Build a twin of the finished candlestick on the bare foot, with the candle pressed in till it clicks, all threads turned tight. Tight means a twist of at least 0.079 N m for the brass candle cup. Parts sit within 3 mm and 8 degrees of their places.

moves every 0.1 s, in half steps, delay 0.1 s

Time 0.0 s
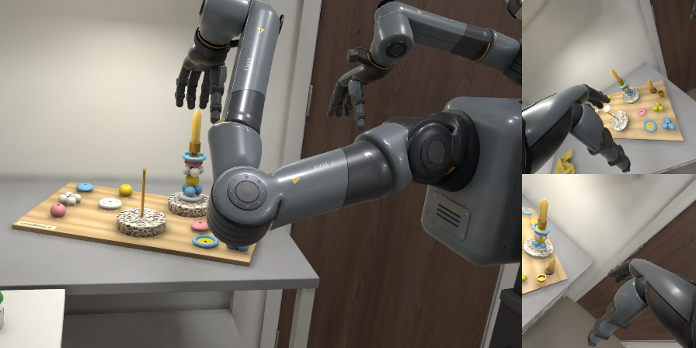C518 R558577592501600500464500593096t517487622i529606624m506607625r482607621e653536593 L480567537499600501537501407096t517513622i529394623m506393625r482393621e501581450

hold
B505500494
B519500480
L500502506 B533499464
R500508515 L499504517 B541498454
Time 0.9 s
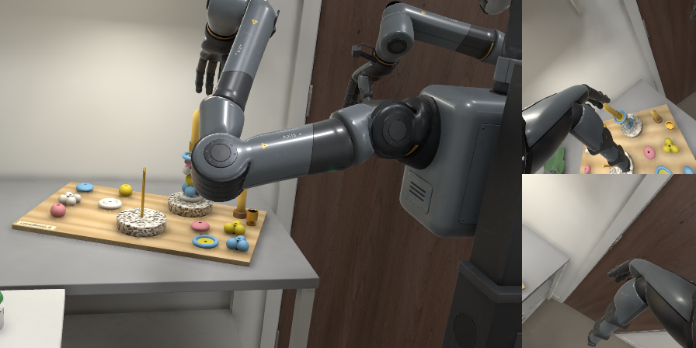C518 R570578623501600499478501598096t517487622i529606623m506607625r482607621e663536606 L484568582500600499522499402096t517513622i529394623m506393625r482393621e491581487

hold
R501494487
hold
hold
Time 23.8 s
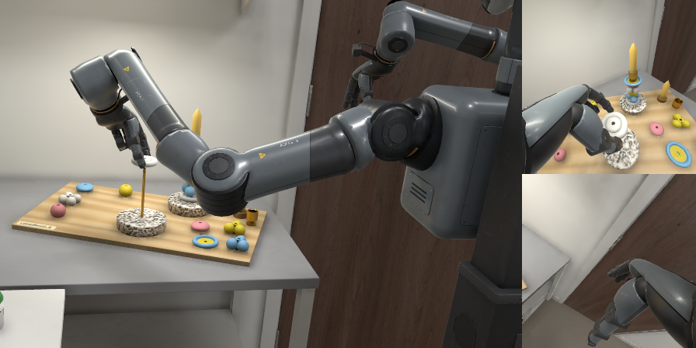C518 R569577619501600500478500598096t517487622i529606623m506607625r482607621e663536607 L446605570541591500514494401031t517486624i526422625m506456566r487459558e493587491

L502510499
L500510500
L500508500
L500506500
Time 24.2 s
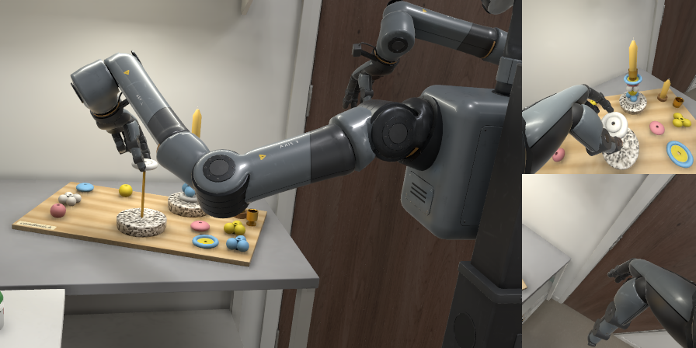C518 R569577619501600500478500598096t517487622i529606623m506607625r482607621e663536607 L446606570541591500514494401031t517486624i526422625m506456566r487459558e493588491

L500508500
L500508500
hold
hold
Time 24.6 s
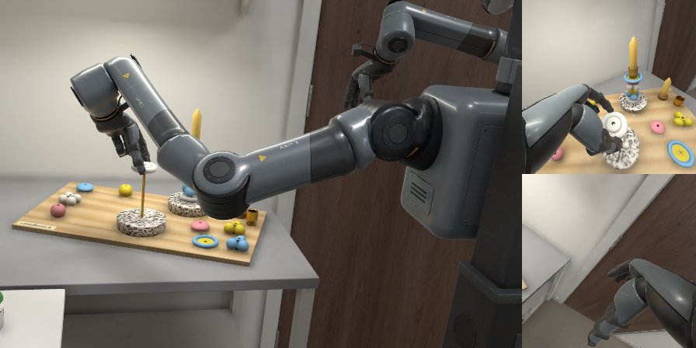C518 R569577619501600500478500598096t517487622i529606623m506607625r482607621e663536607 L446608570541591500514494401031t517486624i526422625m506456566r487459558e493589491

hold
L502538499
L502578499
L500600500
L501602502
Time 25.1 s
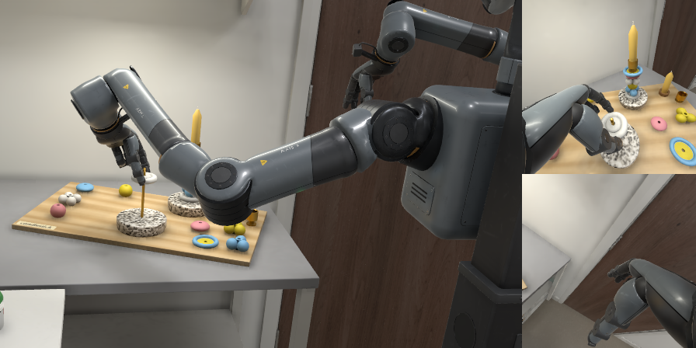C518 R569577619501600500478500598096t517487622i529606623m506607625r482607621e663536607 L446619570541591500514494401031t516486624i526422625m506456566r487459558e496594491

L502580501t502493500i499507499r500499499
L502552499
L502524499
L500508500
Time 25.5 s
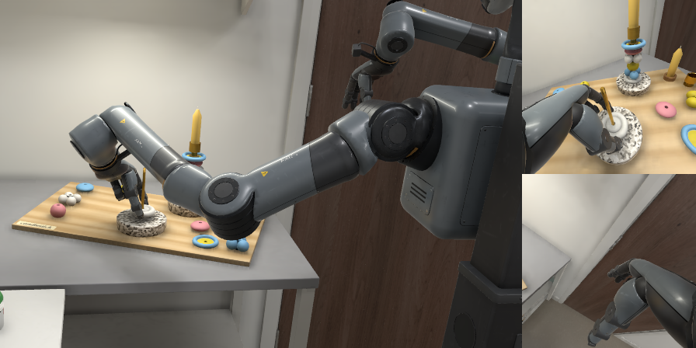C518 R569577619501600500478500598096t517487622i529606623m506607625r482607621e663536607 L446635570541591500514494401031t517486624i526422625m506456566r487458558e498598492

L500500500
hold
Lt501495499i499505499
Lt501498500i500502500
L500500500502500499500t500501500i500499500
L500498500t500501500i500499500
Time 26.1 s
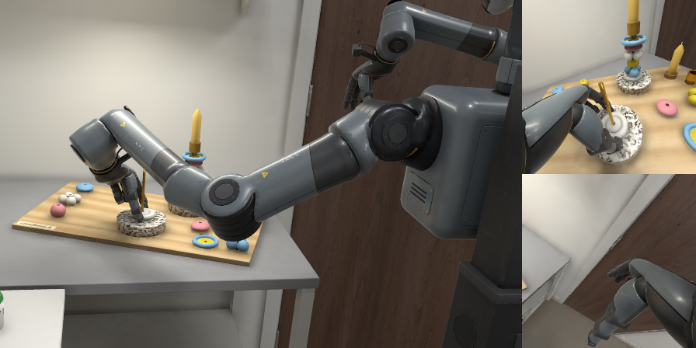C518 R569577619501600500478500598096t517487622i529606623m506607625r482607621e663536607 L446636570541591500514494401032t517487624i526422625m506456566r487458558e498599492

Lt500502500i500498500
Lt500503500i500498500
L500496500t500505500i501494500m500500501r500501501
L496480499t500506500i501492500m500500505r500501505e493486496
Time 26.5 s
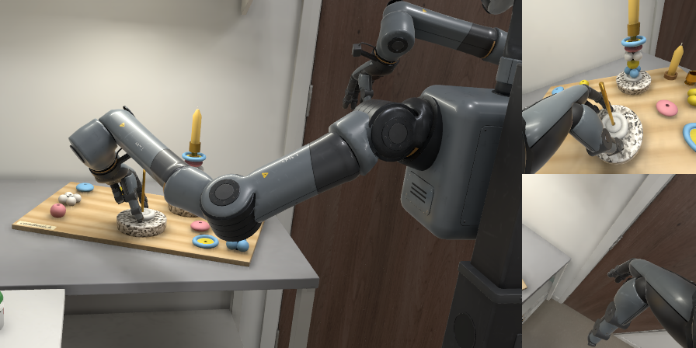C518 R569577619501600500478500598096t517487622i529606623m506607625r482607621e663536607 L446635570541591501514495401037t517490624i527418625m506456566r487458558e498599492

L491460498m500500506r500502506
L491428496500502500500i500497500m500500506r500501506
L495400495m500500505r500501504
L518396489500506500500r500500503
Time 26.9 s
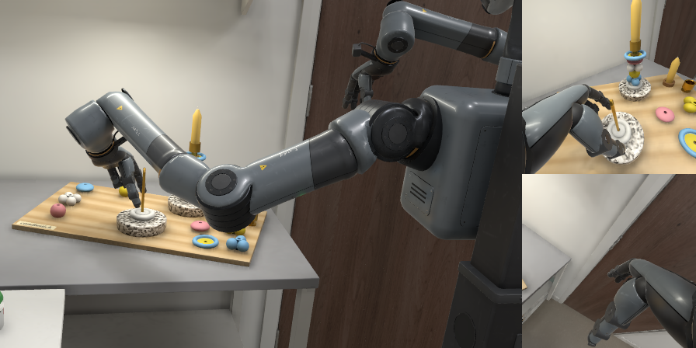C518 R569577619501600500478500598096t517487622i529606623m506607625r482607621e663536607 L444620569541591501514495401044t517495624i527412625m506456573r487460565e495592491

L545410483500512500500
L577444478500514500500
L599480476499514498500
L607510476499514498500
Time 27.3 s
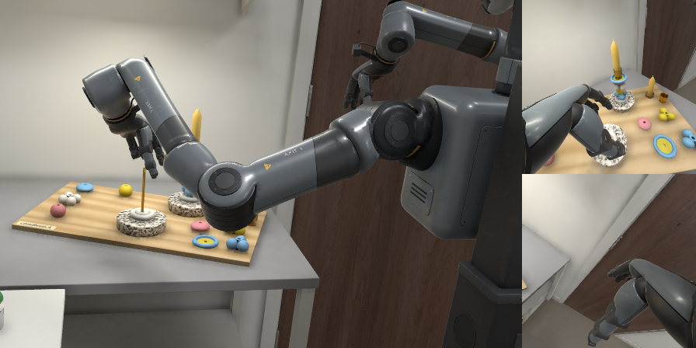C518 R569577619501600500478500598096t517487622i529606623m506607625r482607621e663536607 L459607565540592497504495400045t517495624i527412625m506456575r487460566e498594483

L608528478499514498500
L605542481499514498500
L603552481499512498500
L597560483499512498500
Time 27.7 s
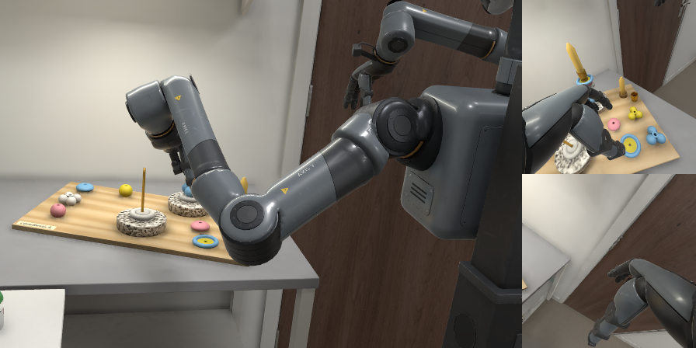C518 R569577619501600500478500598096t517487622i529606623m506607625r482607621e663536607 L482616560539592493494495400045t517495624i527412625m506456575r487460566e509602472

L591564485501512498500e554522458
L575562487501508498500
L556556490499506498500
L534544495
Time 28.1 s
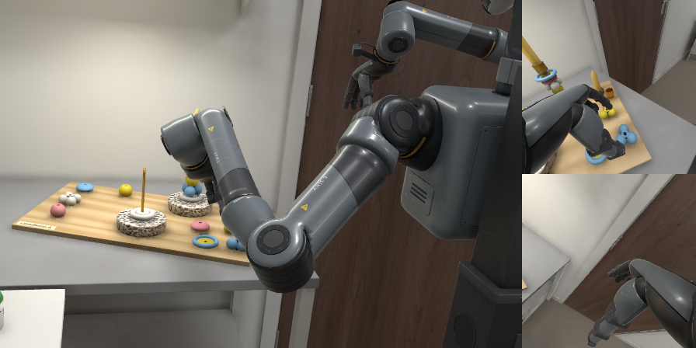C518 R569577619501600500478500598096t517487622i529606623m506607625r482607621e663536607 L498628557539591491488495401044t517495624i527412625m506456575r487460566e518606465

L516530498
L506516500
hold
hold
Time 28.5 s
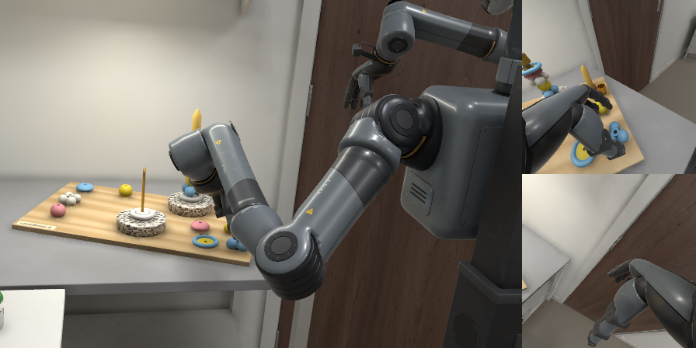C518 R569577619501600500478500598096t517487622i529606623m506607625r482607621e663536607 L501634556540591490487495401044t517495624i527412625m506456575r487460566e522607463

hold
Lt500497500i500504500
L500502500
L500514500
L500526500t500498500i500502500
L500530500t500498500
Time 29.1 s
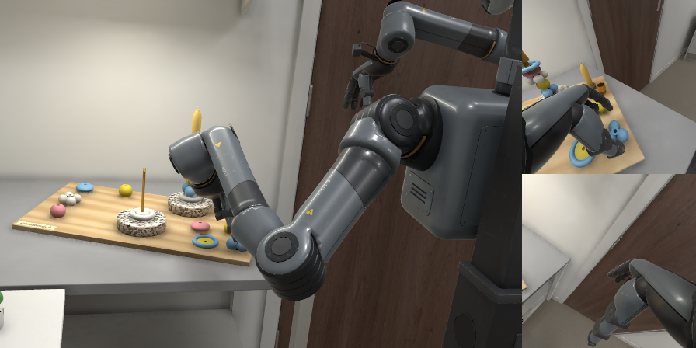C518 R569577619501600500478500598096t517487622i529606623m506607625r482607621e663536607 L501637557540591490487495401040t517492624i527416625m506456575r487460566e523608463

L502528499
L502522499t499500500i500502500
L500514500t500496500i500506500m500500498r500500498
L500506500t500502500i500500499m500500501r500500501
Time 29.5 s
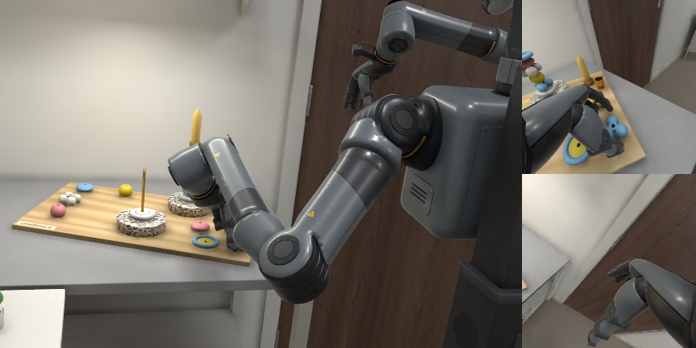C518 R569577619501600500478500598096t517487622i529606623m506607625r482607621e663536607 L501641557540591490487495401038t517491624i527418625m506456575r487460566e524608463

Lt500497500i500503500m500500499r500500499
Lt500500499i500497500m500500501r500500501
hold
Lt500499500i500503500r500500501
Lt500495500
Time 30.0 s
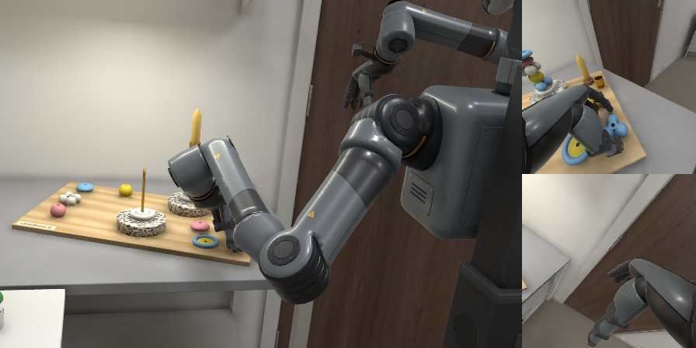C518 R569577619501600500478500598096t517487622i529606623m506607625r482607621e663536607 L501642557540591490487495401035t517489623i527419625m506456575r487460566e524609463

Li500505500
Lt500495500i500505500
Lt500496500i500505500
Li500505500
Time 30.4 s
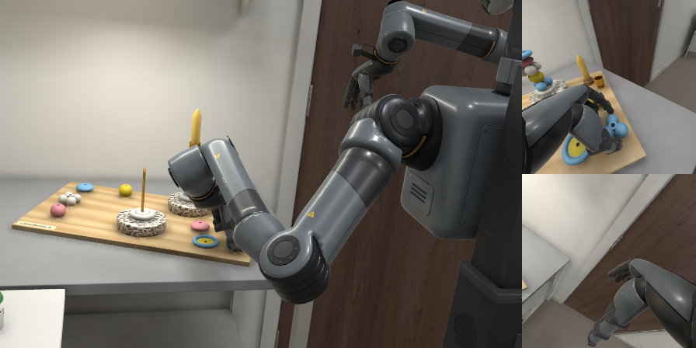C518 R569577619501600500478500598096t517487622i529606623m506607625r482607621e663536607 L501642557540591490487495401027t517484623i526425625m506456575r487460567e524609463

Lt500497500i500505500
Lt500499500i500503499
Lt500494499i499506498m500500498r500500498
Lt500489499i499510498m500500497r500500497
L498498501t501488498i499510498
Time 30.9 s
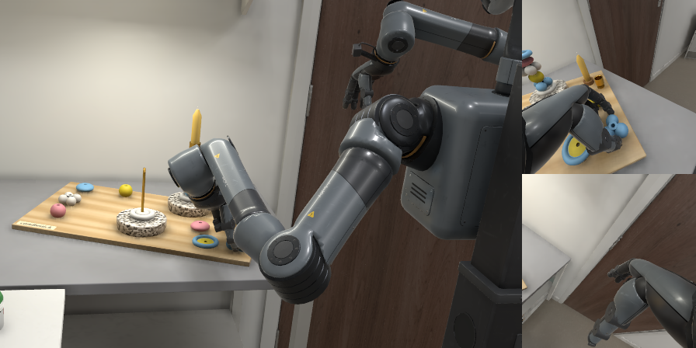C518 R569577619501600500478500598096t517487622i529606623m506607625r482607621e663536607 L501642557540591490487495401024t517483623i526428624m506456574r487460566e524609463

L492482502t501488498i499511498m500500497r500500497
L480462504500498500500t502488498i499512497m500500497r500500497
L455438511500494500500m500500497
L432424517500490500500m500500497r500500497
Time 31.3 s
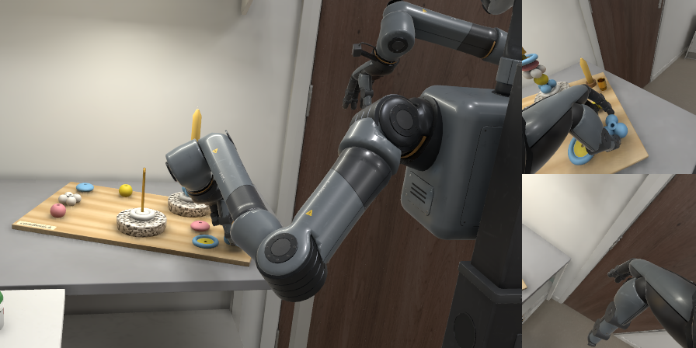C518 R569577619501600500478500598096t517487622i529606623m506607625r482607621e663536607 L498636557540591490488495401022t516481623i526429625m506456570r487460562e520607465

L417420522500486500500
L411426523500486500500m500500497r500499497
L408430522500486500500
L407434522500486500500i499512498m500500497r500499498
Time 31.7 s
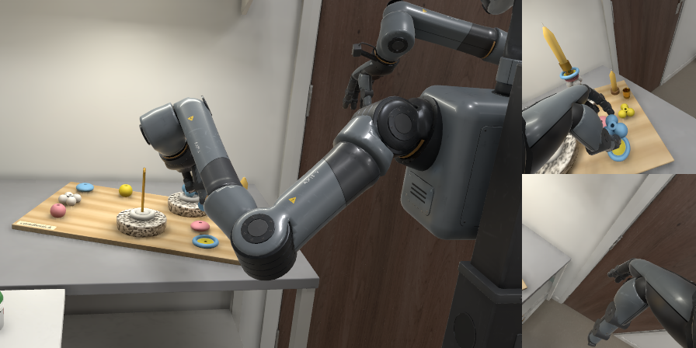C518 R569577619501600500478500598096t517487622i529606623m506607625r482607621e663536607 L479619562541591495498495400022t516481623i526429625m506456566r487459559e507601475

L403438525500484500500
L403444525500484500500
L411456523501486502500m500499499r500499499
L424472519501488502500
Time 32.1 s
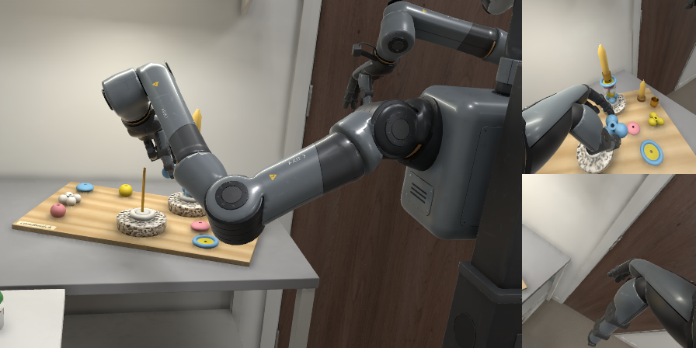C518 R569577619501600500478500598096t517487622i529606623m506607625r482607621e663536607 L460606567542591499508495400022t516481623i526429625m506456564r487458557e498594483

L442488514501490502500
L460502511501492502500
L479512506
L490514503
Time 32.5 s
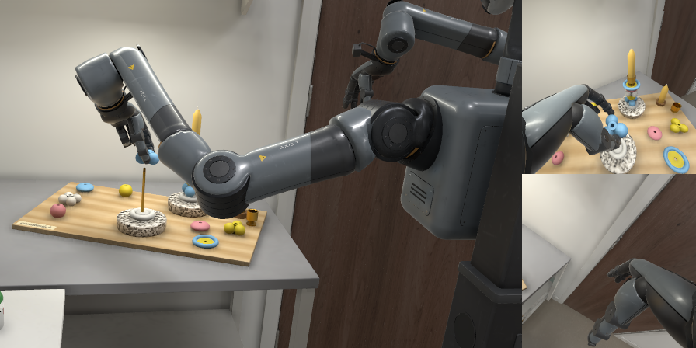C518 R569577619501600500478500598096t517487622i529606623m506607625r482607621e663536607 L446603571541591502516495401023t516481623i526429625m506455563r486458557e493588491

hold
hold
hold
L502502499
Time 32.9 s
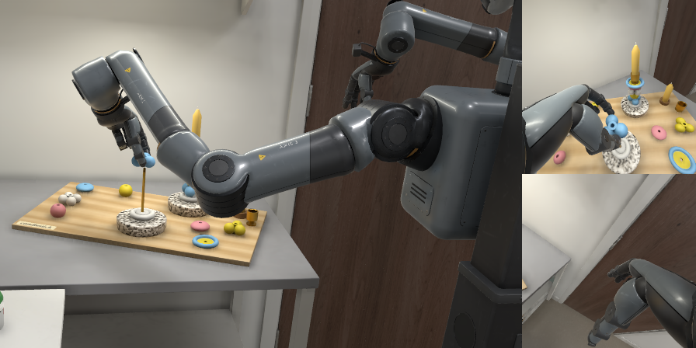C518 R569577619501600500478500598096t517487622i529606623m506607625r482607621e663536607 L446605571541591502517495401023t516481623i526429625m506455563r486458556e493588492

L502506501
L502508501t503488498i499512497
L502508499
L502508499
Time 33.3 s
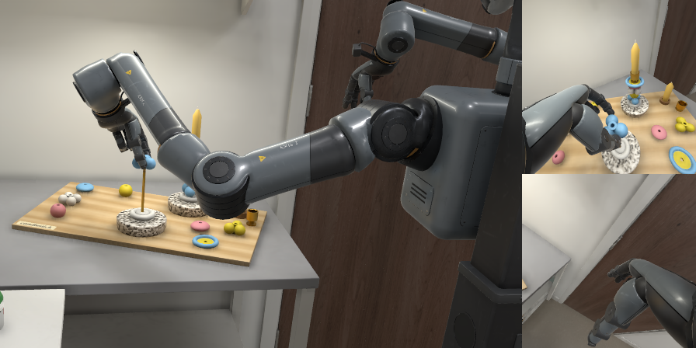C518 R569577619501600500478500598096t517487622i529606623m506607625r482607621e663536607 L446606571541591502517495401023t517481623i526429625m506455563r486458556e493589491

L500510500
L500508500
hold
hold
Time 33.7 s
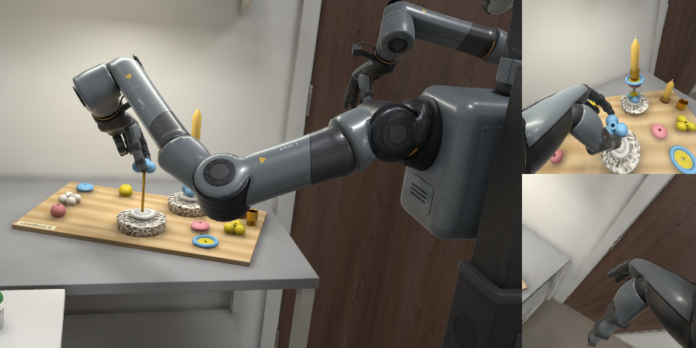C518 R569577619501600500478500598096t517487622i529606623m506607625r482607621e663536607 L446608572541591502516495401023t517481623i526429625m506455563r486458556e493590491

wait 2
L500532500
L500568500
L500588500
L500590500e513526496
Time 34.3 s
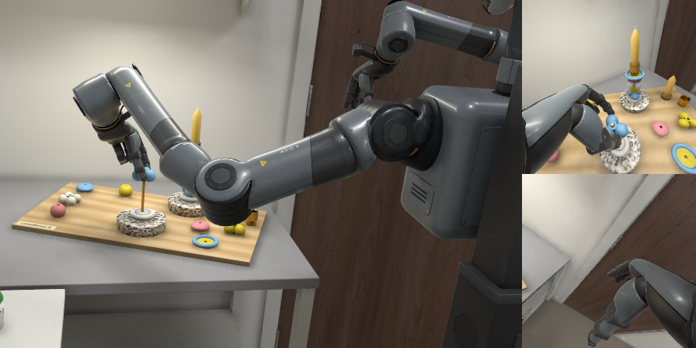C518 R569577619501600500478500598096t517487622i529606623m506607625r482607621e663536607 L446618572541591502516495401023t517481623i526429625m506455563r486458556e496594491

L502572499
L502548501
L502522501
hold
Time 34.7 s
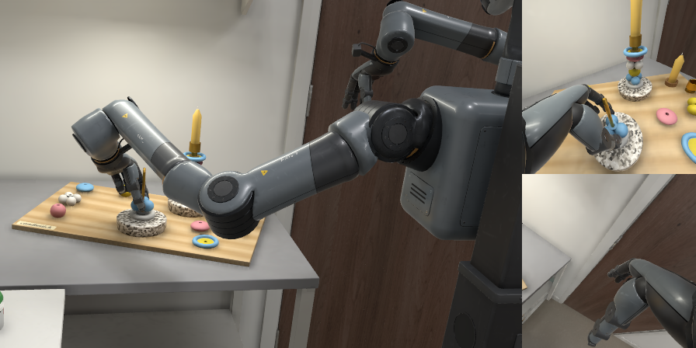C518 R569577619501600500478500598096t517487622i529606623m506607625r482607621e663536607 L446631571541591502516495401023t517481623i526429625m506455563r486458556e497597491

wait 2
L500500500t501494500i499506499
Lt500499500i500501500
Lt500501500i500499500
Lt500501500i500498500
L500500500t500502500i500498500
L498496501t500503500i500497500
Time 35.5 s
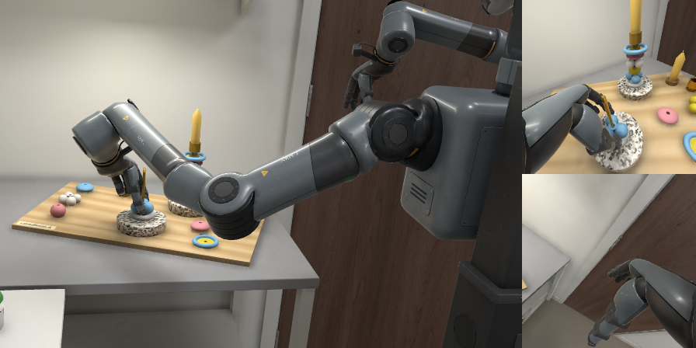C518 R569577619501600500478500598096t517487622i529606623m506607625r482607621e663536607 L446631572541591502516495401026t517484623i526427625m506455563r486458556e497598491

L492484500t500508500i501492500m500501504r500501504
L482466503m500500506r500502506
L466440514500494500500t500503500m500500506r500502508
L452426530500486500500t500499500m500500506
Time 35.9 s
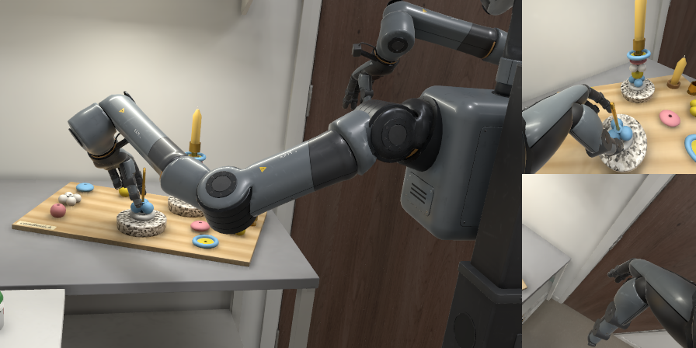C518 R569577619501600500478500598096t517487622i529606623m506607625r482607621e663536607 L443626572541591503517495402036t517490624i527420625m506456568r487459561e496596492

L449440556498476501500m500500505r500500504
L454468580498468501500m500501504
L462500592498464501500
L470524598500460500500
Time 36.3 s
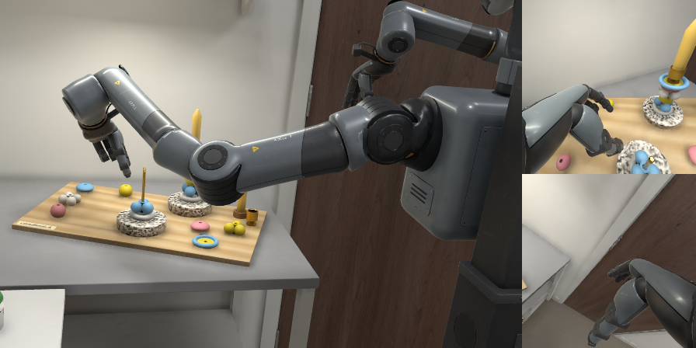C518 R569577619501600500478500598096t517487622i529606623m506607625r482607621e663536607 L431616589540591511539494408035t517489624i527419625m506456574r487460566e490587507

L480544597501460502500m500500501
L487556593499462502500
L493556579501468502500
L499552563501474502500
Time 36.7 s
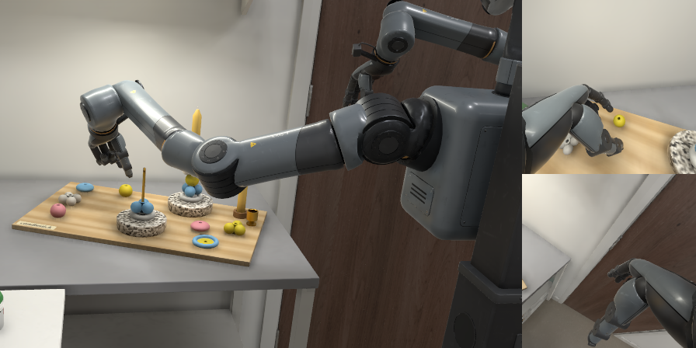C518 R569577619501600500478500598096t517487622i529606623m506607625r482607621e663536607 L427626608536591521563493422035t517489624i527419625m506456575r487460566e492591520

L501542541501482502500
L500528523
L501516510501498502500
hold
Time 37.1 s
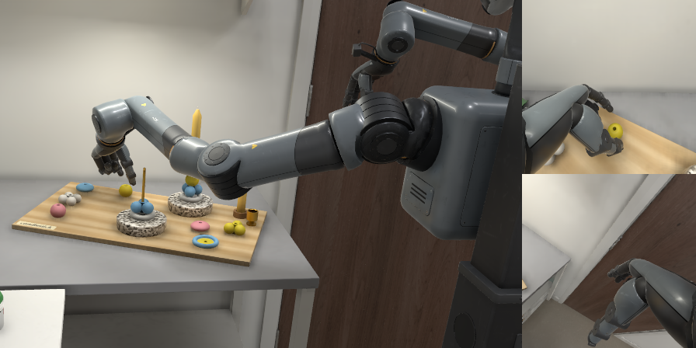C518 R569577619501600500478500598096t517487622i529606623m506607625r482607621e663536607 L427633615533591524569494428035t517489624i527419625m506456575r487460566e494593524

hold
hold
L500514500
L499528498
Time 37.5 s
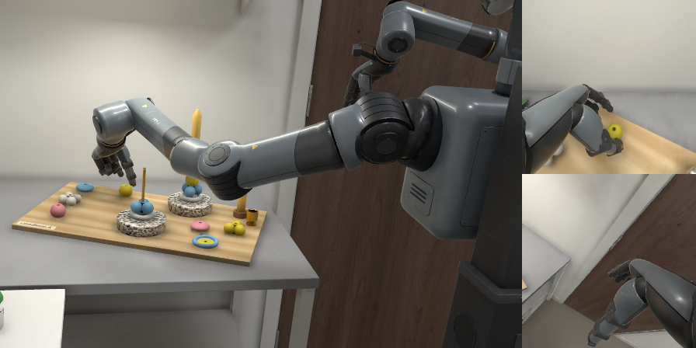C518 R569577619501600500478500598096t517487622i529606623m506607625r482607621e663536607 L427633615533591524569494428035t517489624i527419625m506456575r487460566e494593524

L499532498
L499528498
L502522499
L502514499
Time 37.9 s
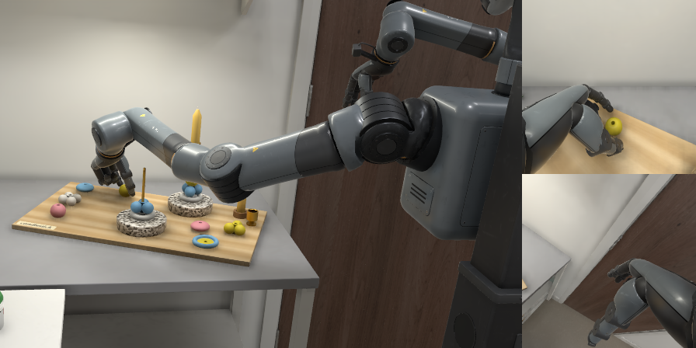C518 R569577619501600500478500598096t517487622i529606623m506607625r482607621e663536607 L427640614533591524569494428035t517489624i527419625m506456575r487460566e495595525

L500508500500498500500
hold
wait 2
Lt500495500i500505500
hold
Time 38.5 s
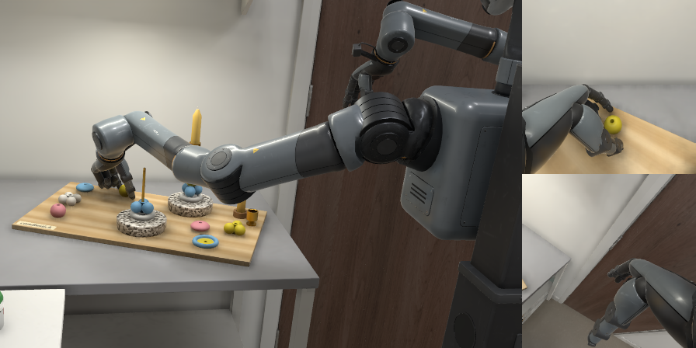C518 R569577619501600500478500598096t517487622i529606623m506607625r482607621e663536607 L427641614533591524569494428034t517489624i527419625m506456575r487460566e495595526

Li500505500
Lt500496500i500505500
Li500506500
Lt500496500i500506500
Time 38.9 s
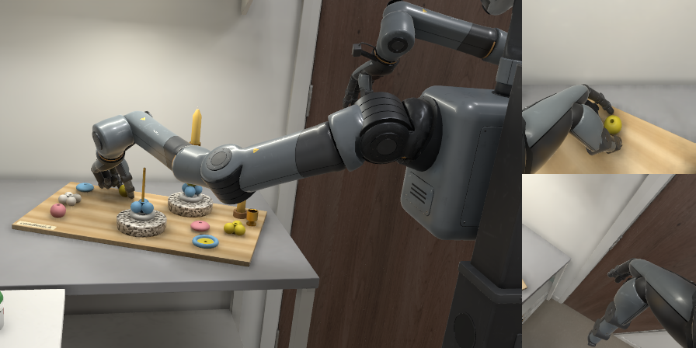C518 R569577619501600500478500598096t517487622i529606623m506607625r482607621e663536607 L427641614533591524569494428025t517483624i526426625m506456575r487460566e495595526

Lt500496500i500506500
Lt500496500i500506500
Lt500496500i500506500
Lt500499500i500502500
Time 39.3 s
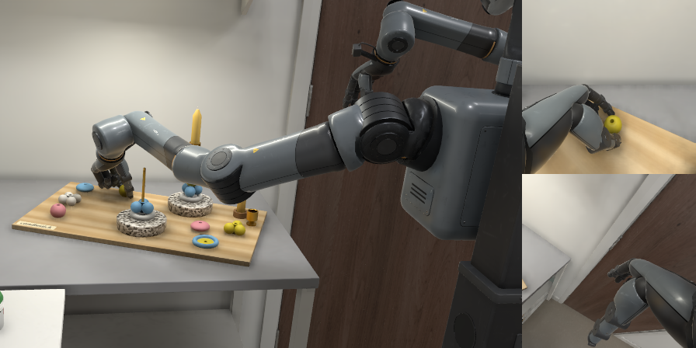C518 R569577619501600500478500598096t517487622i529606623m506607625r482607621e663536607 L427641614533591524569494428019t517480624i525433625m506456575r487460566e495595526

Lt500495499i499506498m500500499
Lt501490498i499510497m500500497r500500497
Lt501488497i499511496
Lt502488498m500500497r500500497
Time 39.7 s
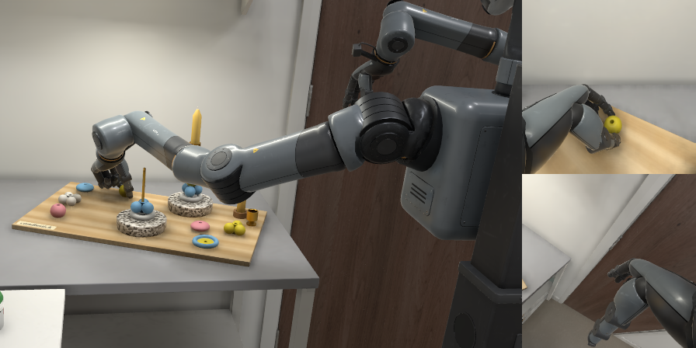C518 R569577619501600500478500598096t517487622i529606623m506607625r482607621e663536607 L427641614533591524569494428017t516478623i525434625m506456573r487459565e495595526

L503490497t502487498i499512497m500500497r500500497
L504472491500502500500i499512497m500500497
L507450475500508500500m500500497r500500497
L516430454500518500500e484480442
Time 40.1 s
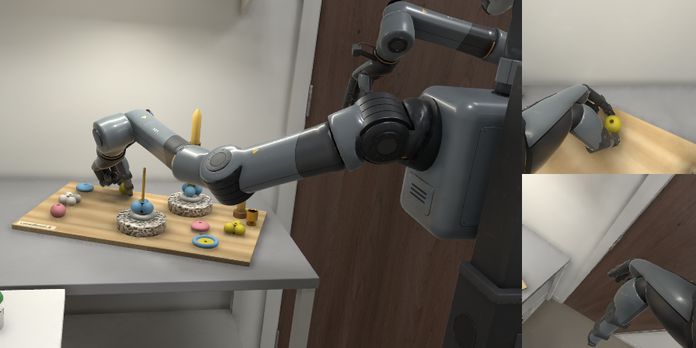C518 R569577620501600500478500598096t517487622i529606623m506607625r482607621e663536607 L428637613533591524568494427016t516477623i525434625m506456570r487459561e494595521

L524420439500524500500t503488498i499513496m500500497r500499497e483478432
L528420430502526499500
L529424427501528498500m500500497r500499498
L531426425499530498500
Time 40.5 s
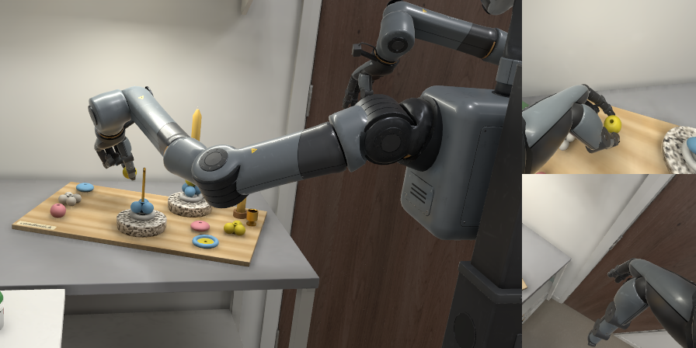C518 R569577619501600500478500598096t517487622i529606623m506607625r482607621e663536607 L433621599536592518555495417016t516478623i525434625m506456566r487459558e491591506

L532432422499530498500m500499498r500499499
L533438418499532498500
L531444420499530498500
L530458429499528498500
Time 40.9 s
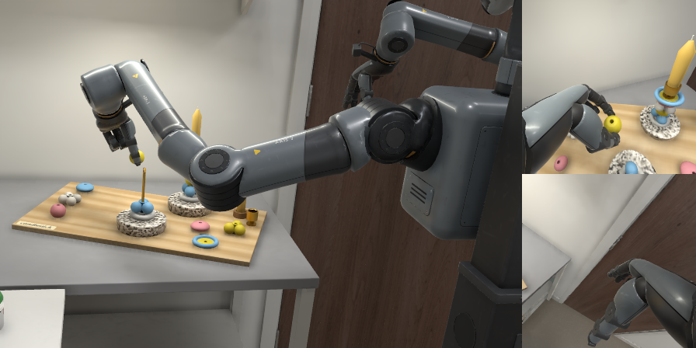C518 R569577619501600500478500598096t517487622i529606623m506607625r482607621e663536607 L440606582539592509535495406016t516478623i525434625m506455564r486458557e492588495

L525476441499524498500
L517494456499518498500
L511504474499512498500
L505510488
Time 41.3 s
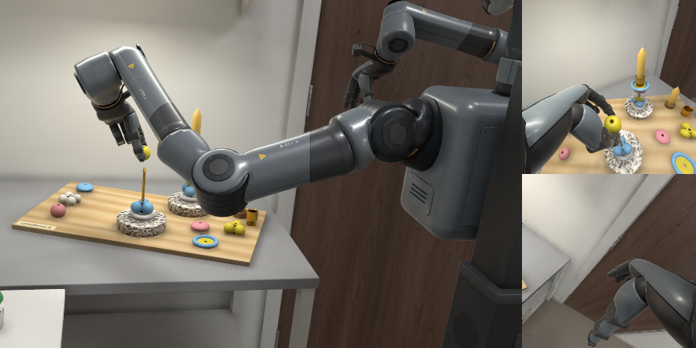C518 R569577619501600500478500598096t517487622i529606623m506607625r482607621e663536607 L445602570540592503520495402017t516478623i525434625m506455564r486457557e493588490

L503510495
hold
Lt504488497m500500499
hold
